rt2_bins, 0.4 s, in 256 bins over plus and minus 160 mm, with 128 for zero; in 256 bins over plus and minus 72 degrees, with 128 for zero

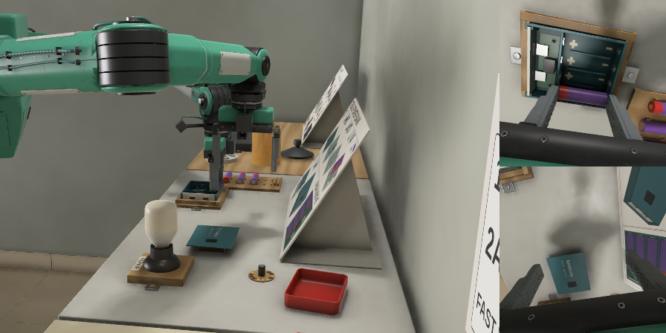R 594 -274 152, 0 0 -100, 92 -39 0, 110. L 589 -31 45, 0 1 -100, 39 92 1, 64. Camera 265 -1423 460, 27 93 -25, 96 -28 2

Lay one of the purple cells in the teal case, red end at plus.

0 128 128 128 128 128 128 0 128 128 128 128 128 128 72
